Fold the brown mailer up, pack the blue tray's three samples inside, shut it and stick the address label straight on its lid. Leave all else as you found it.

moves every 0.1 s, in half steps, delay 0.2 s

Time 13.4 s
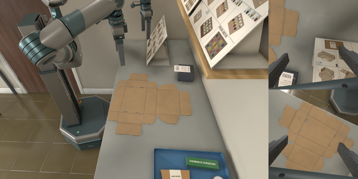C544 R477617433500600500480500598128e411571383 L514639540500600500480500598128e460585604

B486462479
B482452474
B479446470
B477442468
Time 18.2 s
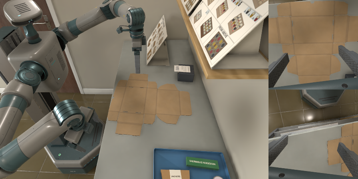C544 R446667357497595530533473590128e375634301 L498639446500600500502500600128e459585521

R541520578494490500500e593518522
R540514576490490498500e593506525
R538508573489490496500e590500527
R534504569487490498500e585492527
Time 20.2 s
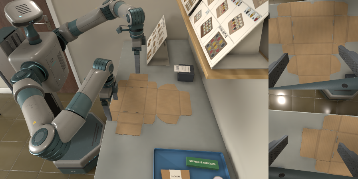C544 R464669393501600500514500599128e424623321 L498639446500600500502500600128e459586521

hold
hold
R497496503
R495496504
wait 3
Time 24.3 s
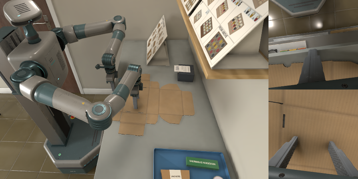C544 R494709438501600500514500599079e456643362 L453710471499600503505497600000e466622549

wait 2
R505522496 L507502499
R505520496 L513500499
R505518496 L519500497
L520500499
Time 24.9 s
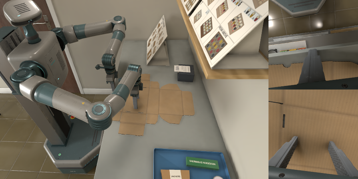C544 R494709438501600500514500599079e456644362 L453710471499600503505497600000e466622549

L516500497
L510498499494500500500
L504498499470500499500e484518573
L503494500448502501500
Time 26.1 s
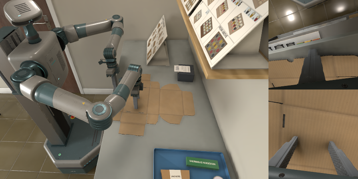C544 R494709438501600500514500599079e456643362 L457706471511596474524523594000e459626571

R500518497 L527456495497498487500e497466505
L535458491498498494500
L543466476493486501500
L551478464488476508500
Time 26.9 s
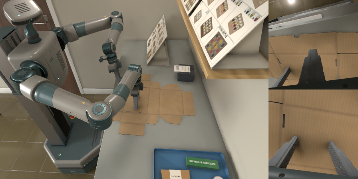C544 R494709438501600500514500599079e456643362 L470696466519593469514529595000e459622572

L556520510487500501500
L545522500492498497500
L531520496
L517514498500500497500
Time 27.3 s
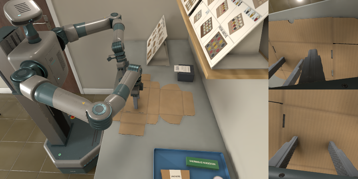C544 R494709438501600500514500599079e456643362 L481698469518590461513537592000e456627578

L495494512505502503500
L470476529511504509500e495466507
L446472550516506515500e489458518
L429482565518508521500e484464527
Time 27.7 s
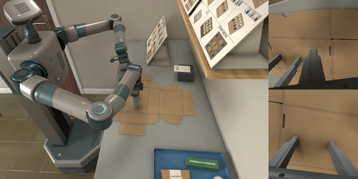C544 R494709438501600500514500599079e456643362 L482699470517591462513536592000e456626578

L424502577518510527500e479484534
L432516586515510529500e473502548
L454532588510508523500e468516552
L480540581
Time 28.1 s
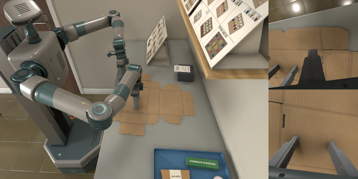C544 R494709438501600500514500599079e456643362 L472697480505595470513529595000e452622584

L496532556
hold
hold
hold
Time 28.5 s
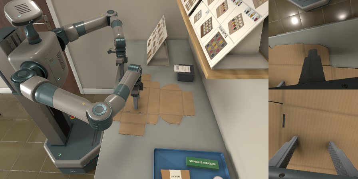C544 R494709438501600500514500599079e456644361 L468703492497596472513528595000e447625592

hold
hold
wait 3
L480474467514496498500
L459452435530492498500
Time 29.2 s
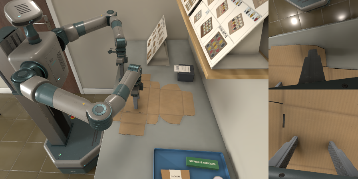C544 R494709438501600500514500599079e456644362 L468703493496596472513528595000e447625592

L440450407540490497500
L433472399543490497500e578428304
L441514414536492498500e562462319
L455546433527494498500
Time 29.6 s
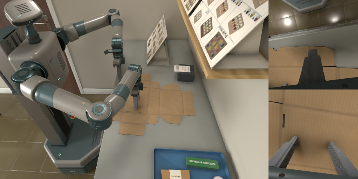C544 R494709438501600500514500599079e456644362 L461697482498599488509512599000e459615569

L473566460
L487566482
L496544495
L498522501500500500500
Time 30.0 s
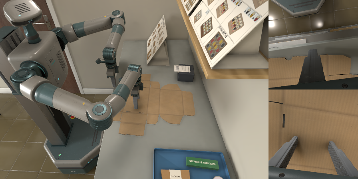C544 R494709438501600500514500599079e456643362 L454704471499600503506497600000e466616550

hold
hold
hold
L499504498
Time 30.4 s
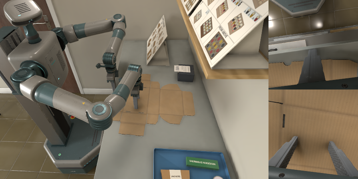C544 R494709438501600500514500599079e456643362 L454708471499600504506496600000e466618549

L499510498
L499516498
L500516500
L500512500
hold
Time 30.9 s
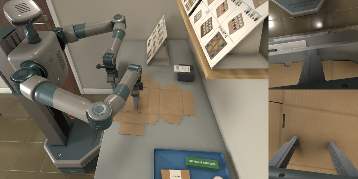C544 R494709438501600500514500599079e456643362 L454710471499600504506497600000e466620549

hold
L506504498
L510500496
L517500496
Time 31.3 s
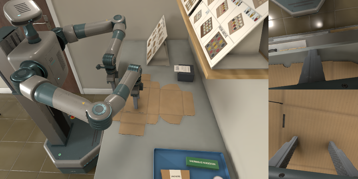C544 R494709438501600500514500599079e456643362 L454710471499600503506497600000e466620549

L523500496
L519500497
L511500498494500500500
L507498499470498499500
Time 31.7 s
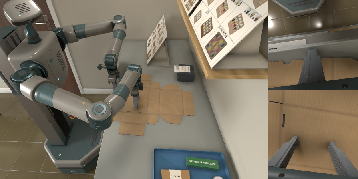C544 R494709438501600500514500599079e456643362 L457710470498600504506497600000e466620549

L507494499446502499500e465544634
L507492502449516497500
L508494506469532492500
L507490502486530483500
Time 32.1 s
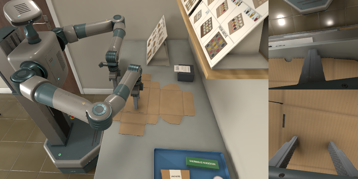C544 R495709437502600500514500599079e456644362 L457710470498598482508518598000e462625565

L507484499493518477500
L510474496493506471500
L513468497493500471500
L507476496496500480500
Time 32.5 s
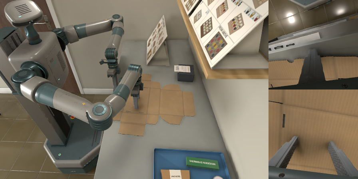C544 R495709437502600500514500599079e456644362 L458708471507597475523523595000e460625570

hold
hold
L500498500
hold
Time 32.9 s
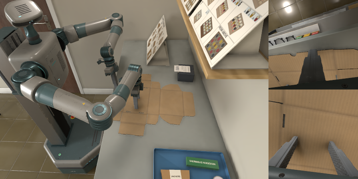C544 R495709437502600500514500599079e456644362 L459705470515595474525522594000e460624570

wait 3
L498500501
hold
hold
R497522497 L489498491516490510500
R497524497 L479496482534482521500
L472496471545476527500
L471504472544476526500
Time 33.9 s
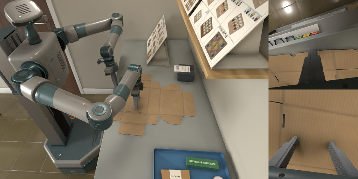C544 R495709437502600500514500599079e456644361 L458705470513597478522519596000e462621563

L479518482531482518500
L486528491518490511500
L495524497
hold
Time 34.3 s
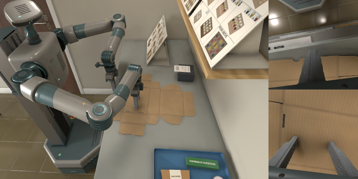C544 R495709437502600500514500599079e456644362 L454706466500600501508499600000e467619545

hold
hold
L505508496
L512514492502498499500
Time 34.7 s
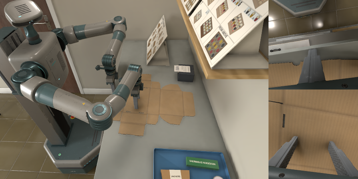C544 R495709437502600500514500599079e456644362 L454708465499600503507497600000e467620544

L516514491
L518508493
L513502497500500500500
hold
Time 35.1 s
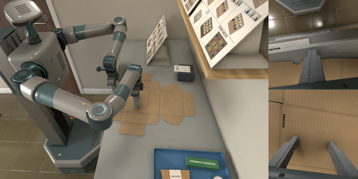C544 R495709437502600500514500599079e456644362 L456710464499600504507496600000e467621543

hold
L506500500
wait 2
L507500499486500499500
L507498499470500499500
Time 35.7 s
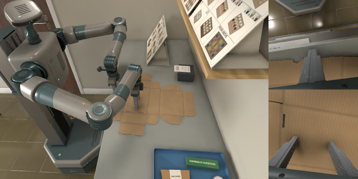C544 R495709437502600500514500599079e456644362 L456710464498600504507496600000e467622543

L507496499459498499500e482530604
L507494499457498500500
L507496499470498499500
L507496499483500499500
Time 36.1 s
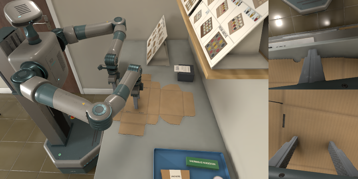C544 R495709437502600500514500599079e456644362 L456710464498599485507516599000e464626557

hold
L507498499499500498500
hold
hold
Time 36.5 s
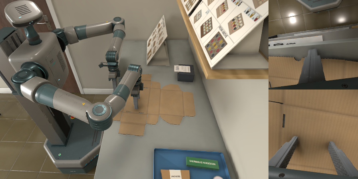C544 R495709437502600500514500599079e456644362 L456710464498597477507523597000e463628562

hold
L508498501499508496500
L507498502499516493500
L508498503498522491500
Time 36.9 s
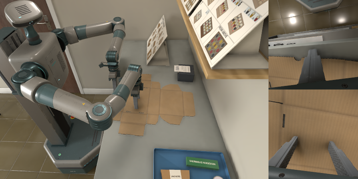C544 R495709437502600500514500599079e456644362 L456710464497597478508523597000e463628562

L508498503498524491500
L507498502499518493500
hold
hold
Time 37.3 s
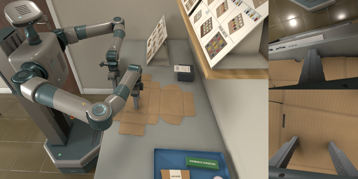C544 R495709437502600500515500599079e456644362 L457710464498597477521523595000e463628563

hold
L508492501498500489500
L510486499496500480500
L513474499492498473500
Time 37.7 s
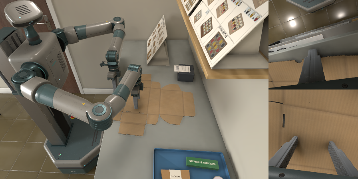C544 R495709437502600500515500599079e456644362 L457709464500597477523522595000e463628563

L514468498491498471500
L514472498494498478500
L511482498497500487500
L509490498
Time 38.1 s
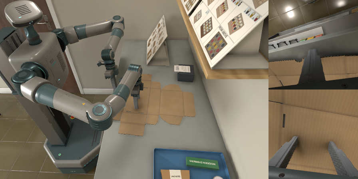C544 R495709437502600500515500599079e456644362 L458706465512596474526523594000e462626564

hold
hold
hold
L516482497498500491500e499482498
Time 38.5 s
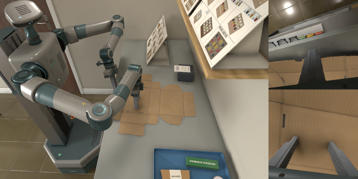C544 R495709437502600500515500599079e456644362 L458705465514595473526522594000e462625564

L524466495497500487500
L536454493
L543456492498496491500
L556466497493484498500
L566476503488474505500
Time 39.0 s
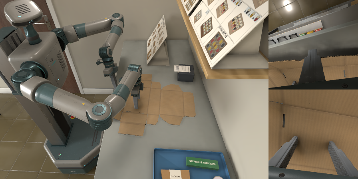C544 R495709437502600500515500599079e456644362 L461700464518595473528522594000e461620565

L578488514482476507500
L582496524482486507500
L580506525483496504500
L574512521484498503500
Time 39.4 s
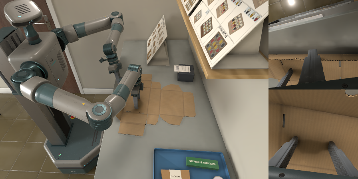C544 R495709437502600500515500599079e456644362 L471696465518593469516529594000e459622571

L563518509489498499500e490526525
L550520499492498497500e497520508
L537520497
L523516502500498497500
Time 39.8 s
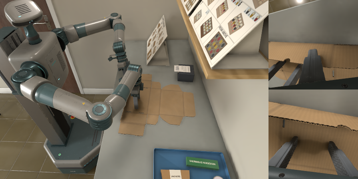C544 R495709437502600500515500599079e456644362 L483699468517590460515538592000e456627577

L499498517505500503500
L474480534512502508500
L449476555517506514500
L434482568520508520500
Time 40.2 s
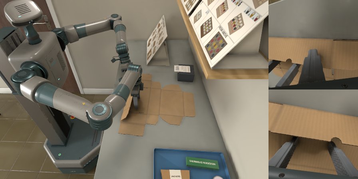C544 R495709437502600500515500599079e456644362 L485700469516591461515537592000e456626578

L428500582520510525500
L433514588517508528500
L456530589510506521500
L480538581e465516557
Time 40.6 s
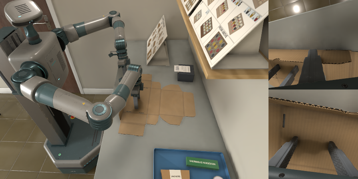C544 R495709437502600500515500599079e456644362 L474698480504595470515529594000e452623583

L496532556502502506500e476514537
hold
L501504507
hold
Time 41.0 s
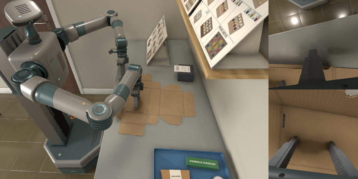C544 R495709437502600500515500599079e456644361 L470703492496596472515528595000e448625591

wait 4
L500498497
hold
hold
hold
